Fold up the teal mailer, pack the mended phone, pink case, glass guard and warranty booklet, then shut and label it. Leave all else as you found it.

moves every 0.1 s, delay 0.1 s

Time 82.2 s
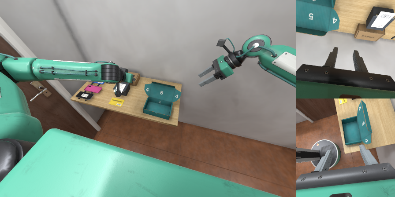C551 R560587349443581512532509594072e642556264 L467607376522571567405500532040e364553322 E515551

R500485498e499483501 L500485498e502483502
R500491498e499490501 L500492498e502490502
hold
L500499499
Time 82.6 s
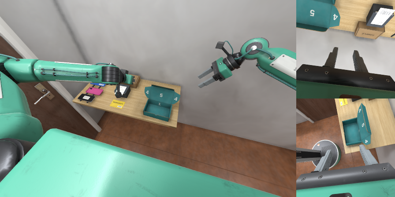C551 R560589349443581512532509594072e642556264 L467609375522571567405500531040e364552322 E515551

hold
hold
hold
B501502499
B504509493
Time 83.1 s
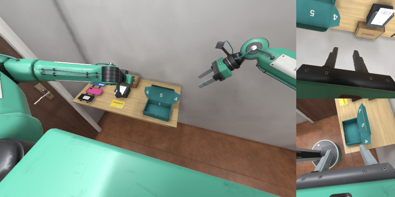C551 R560589349443581512532509594072e642556264 L467609375522571567405500532040e364552322 E515551

B509520483
B514532474
B519542467
B523550461
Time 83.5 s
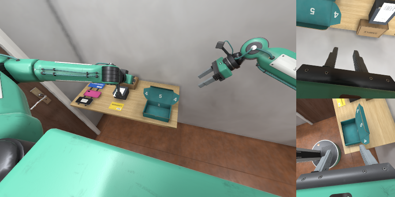C550 R560589349443581512532508594072e641556266 L466608376522571567405499532040e363552323 E515551

B526555456
B527557454
B526556455
B525553457
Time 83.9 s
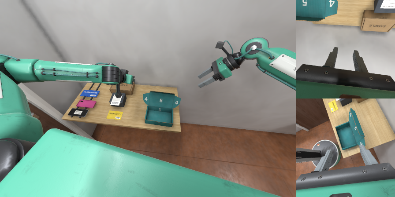C551 R561589349443582512532509594072e643556264 L467609376522571567405500532040e365552322 E515551

B522548461
B518540468
B513530476
B509518485
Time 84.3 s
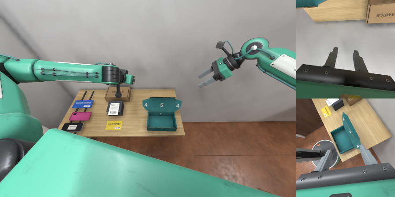C551 R561589348443582512532509594072e643556263 L467609375522571567405500532040e365552321 E515551

B504507494
hold
hold
hold
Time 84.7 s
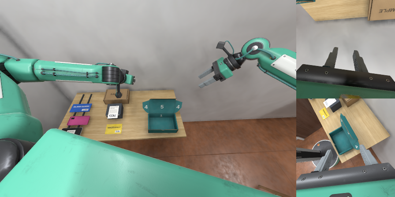C551 R561589348443581512532509594072e643556263 L467609375522571567405500532040e365552322 E515551

hold
hold
hold
hold
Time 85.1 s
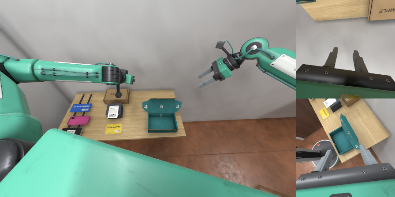C551 R560589349443582512532509594072e643556264 L467609375522571567405500531040e365552322 E515551

hold
hold
E499497
E492483
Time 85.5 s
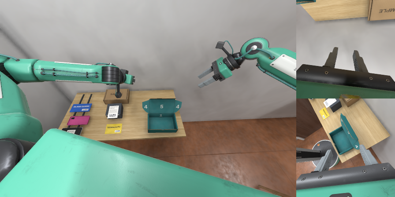C551 R560589349443581512532509594072e642556264 L467609375522571567405500532040e364552322 E515551

E483463
E478451
E481458
hold
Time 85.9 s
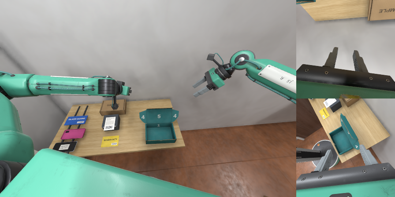C544 R554591351443581509527509596072e640559271 L459611372519571568404500526040e360555313 E512544

hold
hold
hold
hold
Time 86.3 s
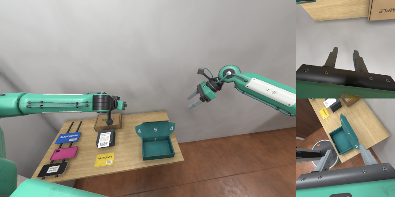C539 R549593352442581506523509597072e638561276 L453613370516571569403500522040e356557307 E510539

hold
R509522503500496500500 L480512488496491496500
R518545508500491500500 L460524477492482493505
R521555510500489500500 L451529473491479492500
R521554510500490500500 L452528472491479492506
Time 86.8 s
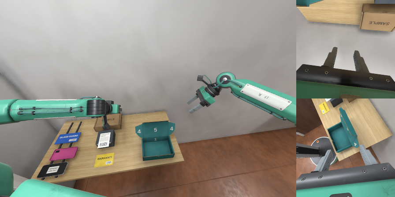C539 R554606355442581501514509599072e638566276 L442620364509575565400508505045e351559301 E510539

R521554509500490499500 L453529472491478492500
R522554509500490499500e489521510 L454529472491478492504
R522554510500490499500e487521511 L453529472491478492500
R521550509501490500500e486520512 L453528472491479492505
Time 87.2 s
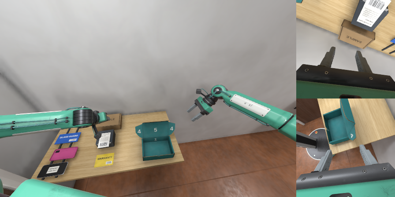C539 R563630359443582492499509600072e635576278 L421633352499583556406518471053e342563284 E510539

R512530505501494500500 L454528472491479491500
R504509501 L454528472491479491504
R501500499500500499500 L454528471491478492500
L455528471491479492505
